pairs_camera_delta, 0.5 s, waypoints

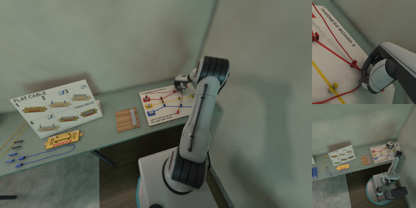R 209 -129 1070, 0 62 79, -59 -63 50, 0, tips 25 57 155, 27 74 157, 9 64 89, -14 61 79, -31 59 72. Base. Camera 1580, 0 -62 -79

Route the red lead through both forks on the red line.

position x=-11 y=+14 z=-2 rotation rx=-0.2 ry=+0.1 rz=+0.1 thumb thumb_x=+1 thumb_y=+8 thumb_z=-4 index index_x=+1 index_y=-8 index_z=-4 middle middle_x=+0 middle_y=+0 middle_z=+0 ring ring_x=+0 ring_y=+0 ring_z=+0 little little_x=+1 little_y=+0 little_z=+1 | base forward=+0 left=+0 turn_left=+0.0
